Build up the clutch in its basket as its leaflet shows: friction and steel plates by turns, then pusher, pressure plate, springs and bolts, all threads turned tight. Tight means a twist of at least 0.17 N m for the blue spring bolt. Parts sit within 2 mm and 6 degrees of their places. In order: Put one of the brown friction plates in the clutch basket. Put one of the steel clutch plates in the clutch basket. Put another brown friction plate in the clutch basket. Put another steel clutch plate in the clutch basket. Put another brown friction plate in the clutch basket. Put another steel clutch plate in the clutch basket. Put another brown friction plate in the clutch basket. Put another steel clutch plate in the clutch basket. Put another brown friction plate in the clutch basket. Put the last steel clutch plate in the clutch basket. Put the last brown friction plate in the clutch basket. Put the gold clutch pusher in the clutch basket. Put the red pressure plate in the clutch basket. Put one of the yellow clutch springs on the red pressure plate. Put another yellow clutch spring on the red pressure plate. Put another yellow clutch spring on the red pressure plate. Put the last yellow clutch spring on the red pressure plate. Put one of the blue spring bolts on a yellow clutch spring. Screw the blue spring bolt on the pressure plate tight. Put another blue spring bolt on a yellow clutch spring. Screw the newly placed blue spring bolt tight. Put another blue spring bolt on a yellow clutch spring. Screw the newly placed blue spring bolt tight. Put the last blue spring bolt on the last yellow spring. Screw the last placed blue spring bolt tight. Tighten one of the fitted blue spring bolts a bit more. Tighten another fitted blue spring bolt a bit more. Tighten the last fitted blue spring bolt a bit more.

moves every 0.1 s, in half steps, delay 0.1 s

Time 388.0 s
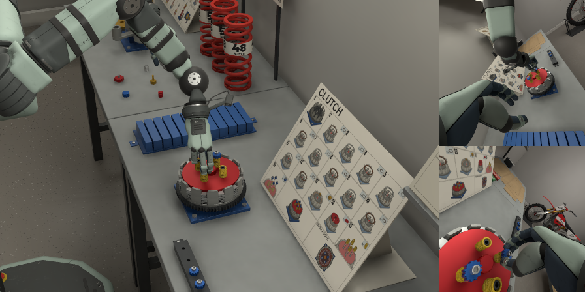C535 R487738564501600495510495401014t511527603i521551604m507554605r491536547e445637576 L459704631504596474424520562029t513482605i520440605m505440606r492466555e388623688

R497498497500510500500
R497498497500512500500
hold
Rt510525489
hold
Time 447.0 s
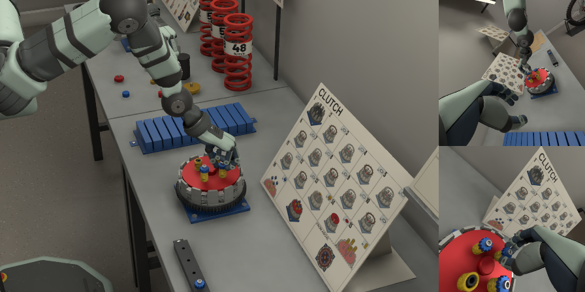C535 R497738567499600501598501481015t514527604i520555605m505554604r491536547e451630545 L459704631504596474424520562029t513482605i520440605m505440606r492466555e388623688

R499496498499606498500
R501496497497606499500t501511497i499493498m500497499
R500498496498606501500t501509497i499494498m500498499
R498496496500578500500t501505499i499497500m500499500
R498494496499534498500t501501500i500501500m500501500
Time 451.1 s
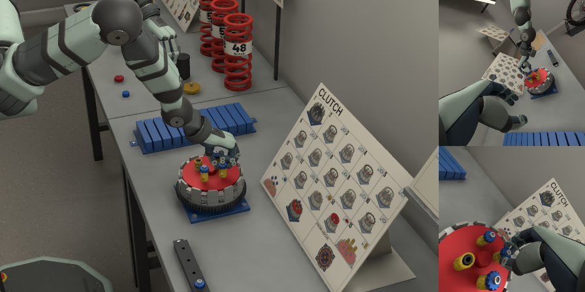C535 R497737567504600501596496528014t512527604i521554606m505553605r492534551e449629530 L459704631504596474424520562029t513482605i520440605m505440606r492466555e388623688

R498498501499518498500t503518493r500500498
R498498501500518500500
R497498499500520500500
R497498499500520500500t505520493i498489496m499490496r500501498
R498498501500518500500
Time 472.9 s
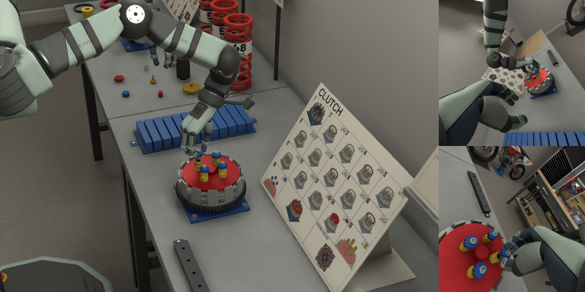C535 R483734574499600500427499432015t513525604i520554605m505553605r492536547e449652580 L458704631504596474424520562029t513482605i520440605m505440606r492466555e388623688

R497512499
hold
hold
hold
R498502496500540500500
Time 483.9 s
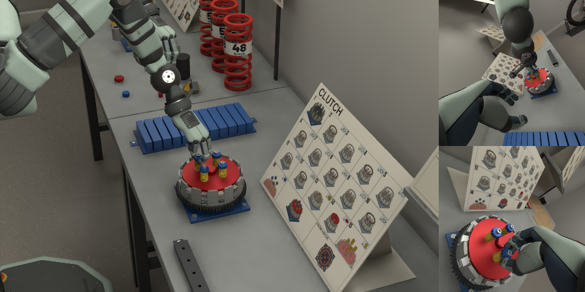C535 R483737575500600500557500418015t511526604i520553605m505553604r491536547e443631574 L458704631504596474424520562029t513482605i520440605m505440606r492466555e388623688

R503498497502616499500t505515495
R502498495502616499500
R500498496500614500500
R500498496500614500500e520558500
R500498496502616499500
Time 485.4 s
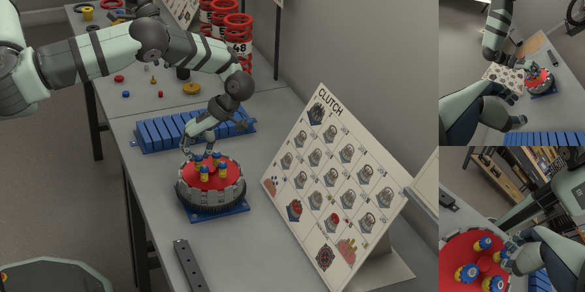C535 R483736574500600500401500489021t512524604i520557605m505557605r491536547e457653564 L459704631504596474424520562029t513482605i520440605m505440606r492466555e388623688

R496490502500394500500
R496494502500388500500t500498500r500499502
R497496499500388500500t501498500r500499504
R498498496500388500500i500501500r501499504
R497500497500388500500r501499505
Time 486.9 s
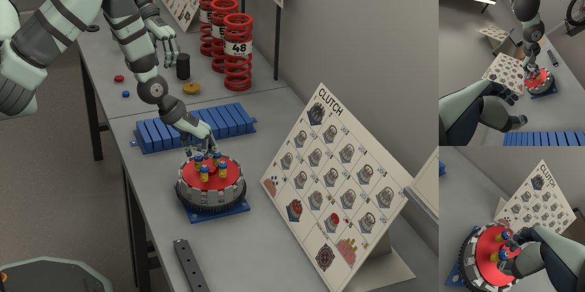C535 R483735575499600500600501497028t512519604i520560605m505560605r491534555e440621561 L458704631504596474424520562029t513482605i520440605m505440606r492466555e388623688

R501500497500420500500
R501500497500418500500
R499500498500416500500
R500500500501406502500
R500500500501394502500
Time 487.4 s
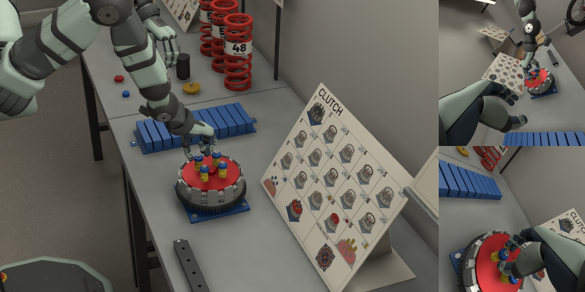C535 R483735574500600500567500574028t512519604i520560605m505560605r491534555e446625531 L458704631504596474424520562029t513482605i520440605m505440606r492466555e388623688

R500498500500388500500
R500498500502386499500
R500500500501386502500
R500500500500386500500
R498498501500388500500
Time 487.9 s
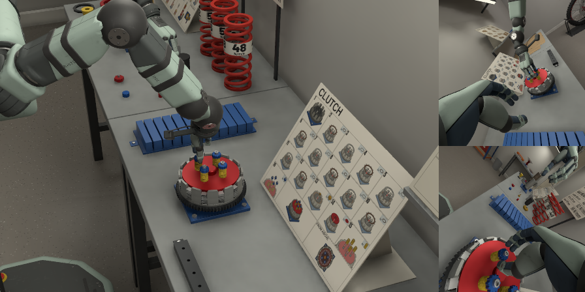C535 R483735574500600500477500597028t512519604i520560605m505560605r491534555e452633533 L459704631504596474424520562029t513482605i520440605m505440606r492466555e388623688

R496498502500388500500
R496500502500388500500
R496500500498388501500
R496502500498388501500
R496506502500388500500
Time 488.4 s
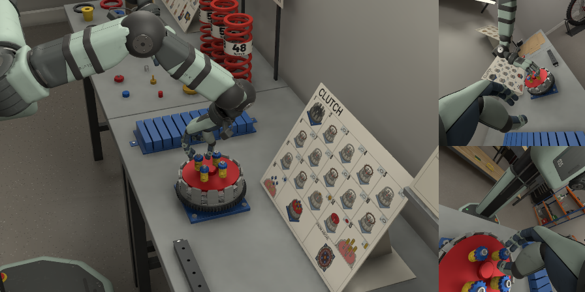C535 R484735574500600500401500513028t512519604i520560605m505560605r491534555e457648555 L459704631504596474424520562029t513482605i520440605m505440606r492466555e388623688

R496508502500392500500t500504500i500497500m500496500
R496508500500396500500i500496500
R496504500499422498500t500504500m500496500e457514597
R496498500499464498500t500504500i500496500m500495500
R498498496500492500500i500496500m500501500
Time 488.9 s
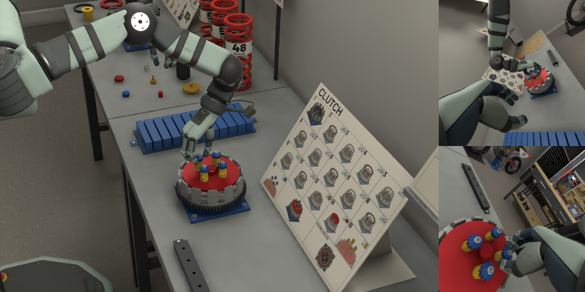C535 R483737575500600500425500434021t512523604i520556605m505557605r491534555e450652579 L459704631504596474424520562029t513482605i520440605m505440606r492466555e388623688

Rt500499500i499500500m500499500
Rt501504499i499498499m500498499r500500499
R497500499t501510497i499496499m500494498r500500497
Rt501514496i499494498m500492497
R497498499500502500500t501512496
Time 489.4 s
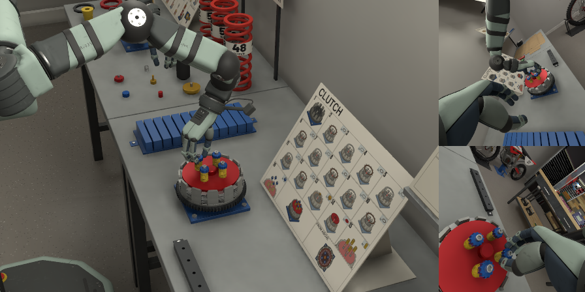C535 R483737574499600500427500431017t513526604i520555605m505556605r491534554e449652580 L459704631504596474424520562029t513482605i520440605m505440606r492466555e388623688

R497498499500504500500t501512496i499493498m499491497r500500498
R497500499500528500500r500500498
R497500499500572500500r500500498
R497500497500604500500t500512496r500500498
R497498497500612500500
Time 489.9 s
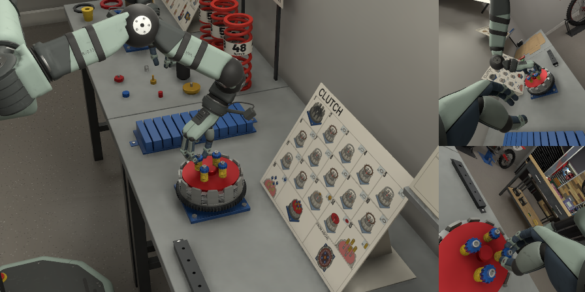C535 R483737574500600500412499453015t514527604i520554605m505555605r492534551e454652570 L458704631504596474424520562029t513482605i520440605m505440606r492466555e388623688

R497498499500612500500r500501498
R497500499499612498500
R497500499499612498500
R498500501502612499500
R498500501502612499500r500501499
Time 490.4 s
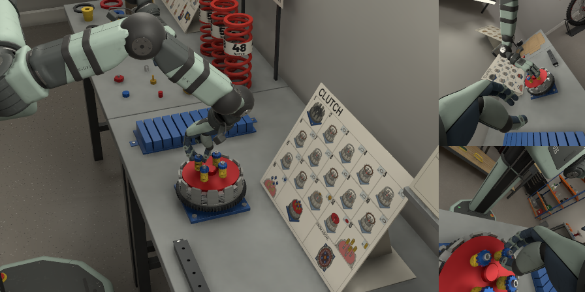C535 R483737574500600499418500557015t513527604i520554605m504555605r491535548e457644545 L458704631504596474424520562029t513482605i520440605m505440606r492466555e388623688

R498498501499612498500e475454441
R498500501499612498500
R500500500499610498500
R500500500499612498500
R500500500499612498500e481466517
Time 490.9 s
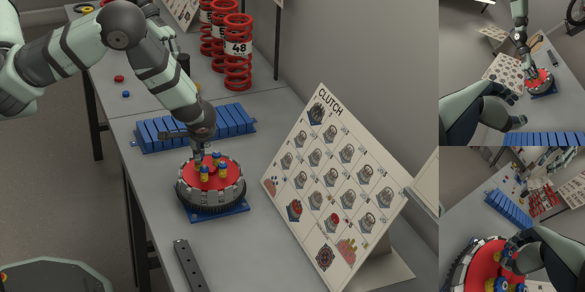C535 R483737574499600500512500599014t513527604i520554605m504554605r491536547e450631530 L458704631504596474424520562029t513482605i520440605m505440606r492466555e388623688

R500498500499606498500
R502498499499594498500
R501498497499586498500
R501498497499582498500
R501498497499580498500t500513496m501494498e496502576
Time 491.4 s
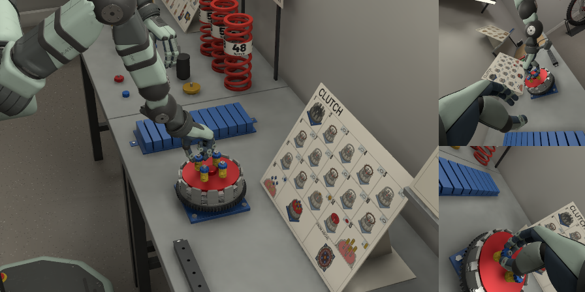C535 R483737574499600500591501540015t513527604i520554605m504554605r491536547e445622548 L458704631504596474424520562029t513482605i520440605m505440606r492466555e388623688

R501498497499580498500e500512565
R503498497502584499500t499510497i499495499m501495498r500501499
R503498497499592498500t500511497m500495498
R501498497499600498500t500513496
R500498496499608498500t501515496m499494498
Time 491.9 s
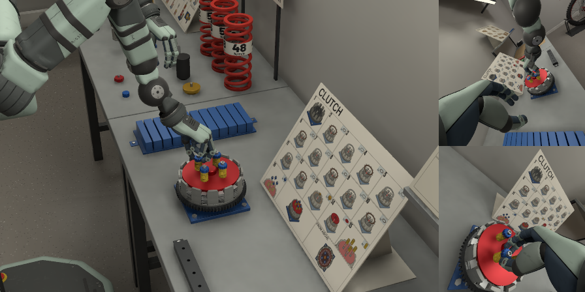C535 R483737575499600500592501461015t511525604i520553605m506554605r491537546e443627568 L458704631504596474424520562029t513482605i520440605m505440606r492466555e388623688

R502498495500612500500
R500498496500614500500t503514495
R499498494499614498500
R499498494500614500500
R500498496500614500500
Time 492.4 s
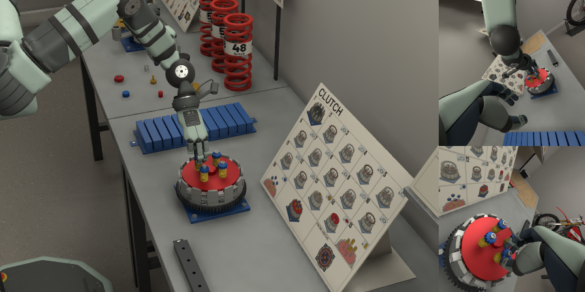C535 R483737575500600500520500402015t511526604i520553605m505554605r491537546e446637575 L459704631504596474424520562029t513482605i520440605m505440606r492466555e388623688

R498500494500612500500e520564511
R498498496500612500500
R498498496500612500500e523554483
R498500496502612499500i498494498m500493497e529532457
R496500495502612499500e535522426
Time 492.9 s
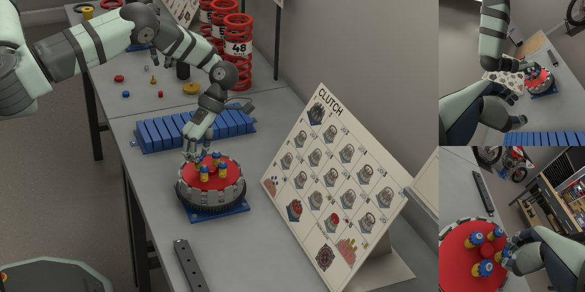C535 R484737575500600500416500446015t512527603i520554605m505555605r491537546e454654571 L459704631504596474424520562029t513482605i520440605m505440606r492466555e388623688

R497498497500586500500t501506499i499497499m500496499e528512429
R497496499500540500500t499500500i501500500m500500501
Ri501500500m500501500
R497494499t500499500i500501500
Rm500501499
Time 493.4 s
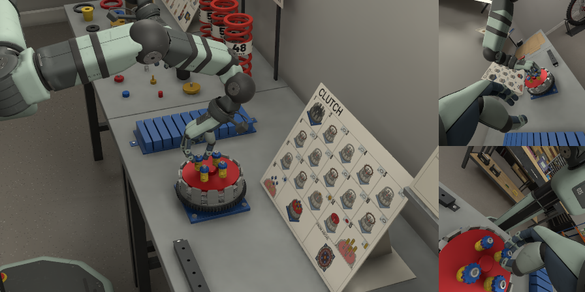C535 R484737574500600500400500494018t512525604i521555605m505556606r491537546e458655561 L458704631504596474424520562029t513482605i520440605m505440606r492466555e388623688

R497496499t500499500i500501500
R496494500500474500500t500496500i500504500m500504500
R496490500500428500500
R496490502500396500500r500500501
R496494502500388500500t501498500m500500499r500499504
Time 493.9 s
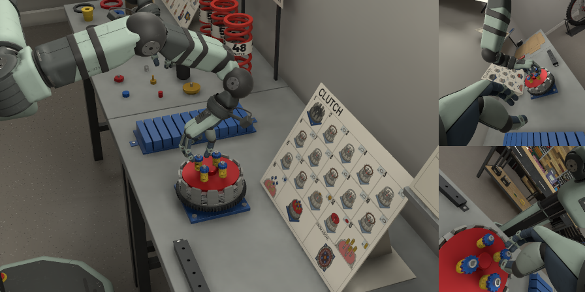C535 R484736574500600500405500468024t511523604i521559605m505560606r491537546e455651567 L459704630504596474424520562029t513482605i520440605m505440606r492466555e388623688

R497496497500388500500t501498501m500499500
R498498496500388500500m500499500r500499504
R497498497500388500500r500499504
R497498497500388500500t500499500r500499504e462448512
R497500499500388500500r500499504e479454487
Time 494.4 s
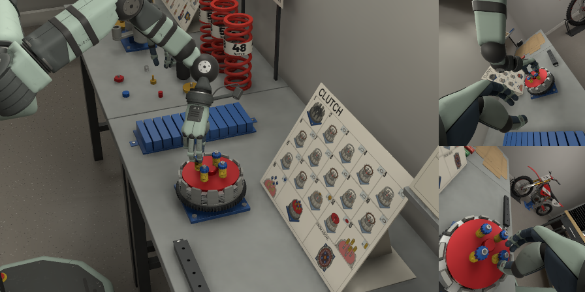C535 R483735574499600500496500400027t512520605i520560605m505560605r492535552e441635581 L458704631504596474424520562029t513482605i520440605m505440606r492466555e388623688

R497500499500388500500
R499498498502386499500
R499498498502388499500e489462470
R499498498500392500500
R499500498500400500500
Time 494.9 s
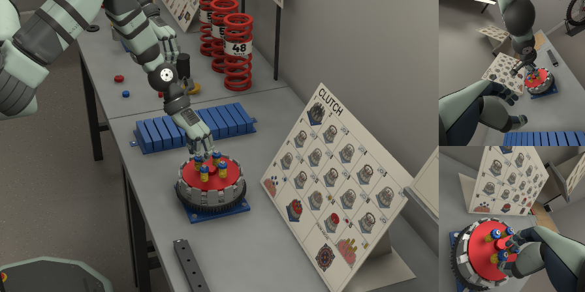C535 R483735574499600500581501441028t512519605i520560605m505560605r492534555e437625575 L458704631504596474425520562029t513482605i520440605m505440606r492466555e388623688

R499500498502406499500
R498500496502414499500
R500498496502420499500
R501500497500422500500
R501500497500420500500
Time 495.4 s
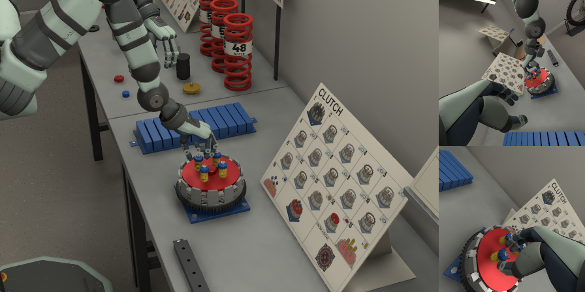C535 R483735574499600500597501524028t512519605i520560605m505560605r492534556e442620553 L459704631504596474424520562029t513482605i520440605m505440606r492466555e388623688

R501500497501416502500
R500500500501408502500
R500500500500396500500
R500500500502388499500
R500498500503386501500
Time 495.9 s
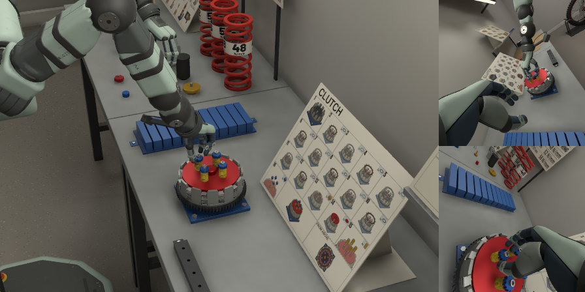C535 R483735574500600500535500594028t512519605i520560605m505560605r492534556e449628532 L459704631504596474424520562029t513482605i520440605m505440606r492466555e388623688

R499498498500388500500
R500500500500388500500
R498500501500386500500
R496498500498388501500
R496498502498388501500
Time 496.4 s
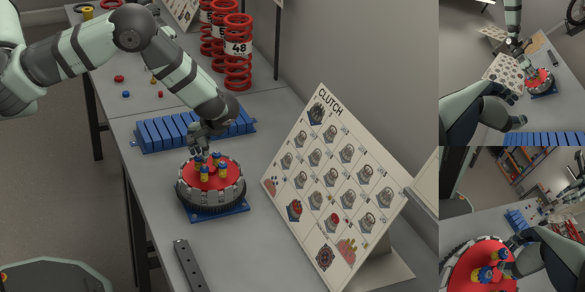C535 R484735574500600501441500581028t512519605i520560605m505560605r492534556e455638540 L459704631504596474424520562029t513482605i520440605m505440606r492466555e388623688

R496500502500388500500
R496504502500388500500
R496506500498388501500
R496506500498390501500t501504500i499496500m500496500
R496508502500392500500t501506500i499494500m500495500
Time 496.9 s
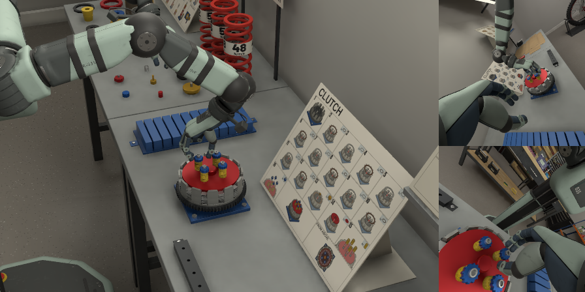C535 R484736574500600500401500485028t512519605i520560605m505560605r492534556e457650560 L459704631504596474424520562029t513482605i520440605m505440606r492466555e388623688

R496506502500414500500m500495500e456514604
R496500500500458500500t500505500i500495500m500499500
Rt500502499i500498499m500498499
R500500496t500507498i499495498m500496498r500500498
Rt501512496i499493497m500493497
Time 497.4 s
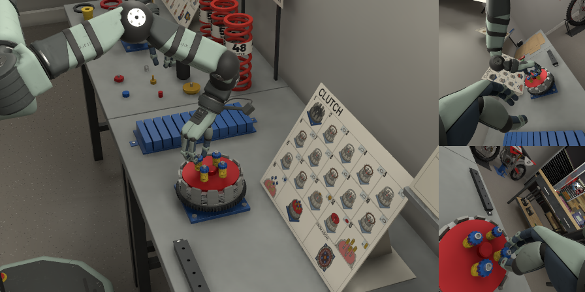C535 R483737575499600500428500431018t513525604i520556606m505555605r492534555e449653580 L458704631504596474424520562029t513482605i520440605m505440606r492466555e388623688

R499500498499500498500t502512496i499493498r500500497
Rt502513496i499492498m500492497
R497498497500502500500t502512496r500500498
Rr500500498
R498498496500502500500t501507498i499494499m500496499r500500498
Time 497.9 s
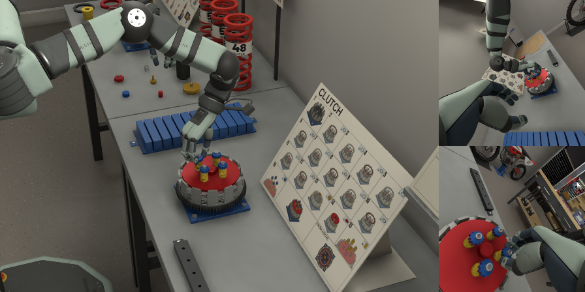C535 R483737575499600500427500431015t513527604i520555605m505554605r492534552e449653580 L458704631504596474424520562029t513482605i520440605m505440606r492466555e388623688

R497498497500508500500t501508498m500495499r500500498
R497500497500544500500t501510497i499493498m500494498r500500498
R497500497499582498500t501509497i499495498m500495498r500501498
R498500496502602499500m500496498r500501498
R498500496502610499500r500501498
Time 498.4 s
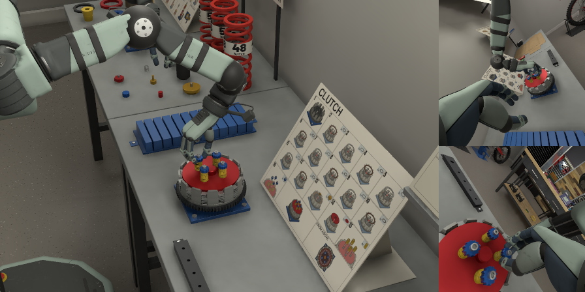C535 R483737574500600499409500459015t512526604i520554605m505553605r492534549e455651568 L458704631504596474424520562029t513482605i520440605m505440606r492466555e388623688

R497498497500610500500t502510497i499494498
R497498497500610500500t503511497m500494498r500501499
R497500497500610500500t503513496i499493498m500493498
R495500498500610500500
R495498498500610500500t503513496e479454437
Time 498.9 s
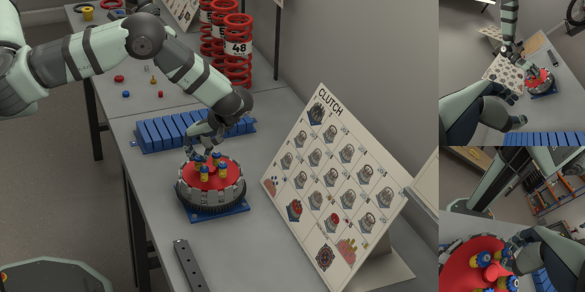C535 R483737574500600500420500560015t512526604i520554605m505554605r492536547e457644544 L459704631504596474424520562029t513482605i520440605m505440606r492466555e388623688

R495500498499610498500
R496500500499608498500
R496500500499608498500
R496500500500610500500
R495500498498610501500
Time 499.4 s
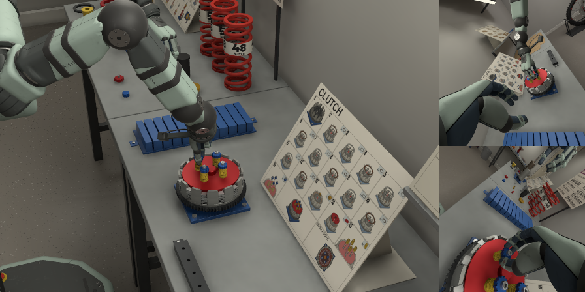C535 R483737574500600500523500597015t512526604i520554605m505553605r492536547e449629530 L459704630504596474424520562029t513482605i520440605m505440606r492466555e388623688

R496500500497604499500
R496498500497596499500e491478554
R496498500499590498500e494484566
R497498499499582498500
R497498499497576499500e496500587
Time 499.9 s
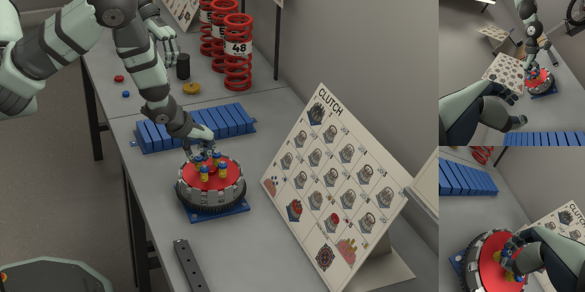C535 R483737574499600501589501546015t512526604i520554605m505553605r492536547e447624539 L459704631504596474424520562029t513482605i520440605m505440606r492466555e388623688

R498498501497578499500
R500498500499584498500t503512496m500495497
R500498500497590499500t503513496m500494497
R500498500497600499500e492530573
R502498499499606498500
